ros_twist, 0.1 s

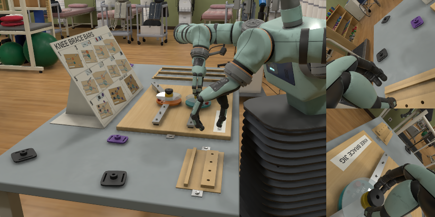R 425 -23 71, 0 -1 -100, 51 86 -1, 33, tips 12 16 104, 20 61 105, 6 62 105. L 520 360 124, 0 0 -100, -100 0 0, 31, tips 13 -18 104, 20 -61 105, 5 -62 105. Base. Camera 759 996 432, -18 -91 -37, -98 20 -1

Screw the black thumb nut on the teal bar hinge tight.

right_twist: {linear: {x: 0.002, y: -0.004, z: -0.001}, angular: {x: 0.00, y: -0.01, z: 1.80}}
right_gripper: {position: 0.033}
right_thumb: {thumb_x: 0.000, thumb_y: 0.000, thumb_z: 0.000}
right_index: {index_x: 0.000, index_y: 0.000, index_z: 0.000}
right_middle: {middle_x: 0.000, middle_y: 0.000, middle_z: 0.000}
left_twist: {linear: {x: 0.000, y: 0.000, z: 0.000}, angular: {x: 0.00, y: 0.00, z: 0.00}}
left_gripper: {position: 0.031}
left_thumb: {thumb_x: 0.000, thumb_y: 0.000, thumb_z: 0.000}
left_index: {index_x: 0.000, index_y: 0.000, index_z: 0.000}
left_middle: {middle_x: 0.000, middle_y: 0.000, middle_z: 0.000}
cmd_vel: {linear: {x: 0.000, y: 0.000}, angular: {z: 0.00}}
